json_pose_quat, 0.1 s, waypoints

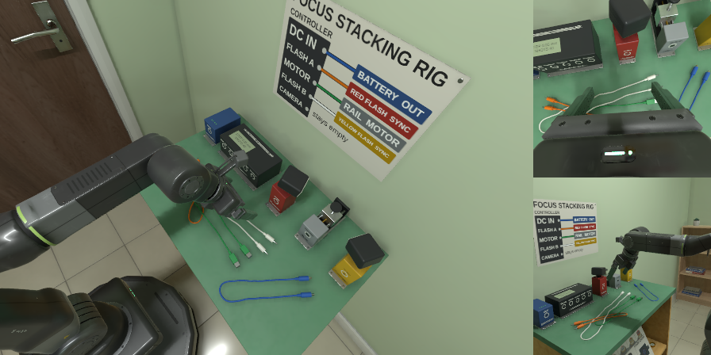R 521 -89 146, 53 -9 -84, -17 -98 0, 104. Base. Camera 303 -316 701, 46 33 -82, 70 -71 10
{"arm": {"position": [0.521, -0.089, 0.146], "rotation": [0.025, 0.956, -0.084, 0.279], "gripper": 0.104}, "base": [0.000, 0.000, 0.000]}

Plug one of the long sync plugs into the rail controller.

{"arm": {"position": [0.524, -0.100, 0.136], "rotation": [0.046, 0.945, -0.150, 0.288], "gripper": 0.073}, "base": [0.001, 0.000, 0.000]}
